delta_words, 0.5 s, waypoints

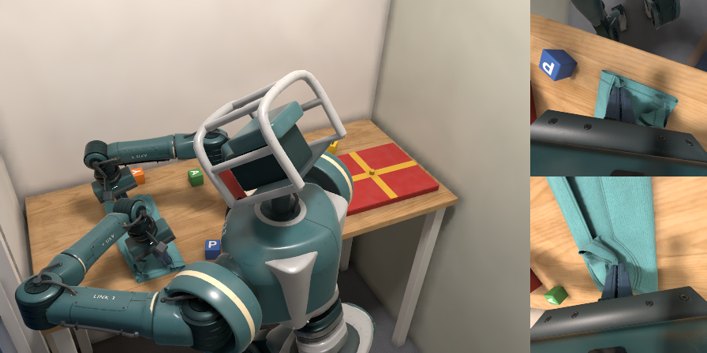R -378 989 1121, 23 97 11, -88 26 -41, 2. L -243 1006 934, 29 95 15, -84 32 -44, 1. Base. Camera 1033, 1 61 79, 100 -2 0

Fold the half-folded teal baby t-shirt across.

R left 2 down 7 tipaway 0 close 2 L down 2 ccw 1 tipright 1 close 1 B500500500
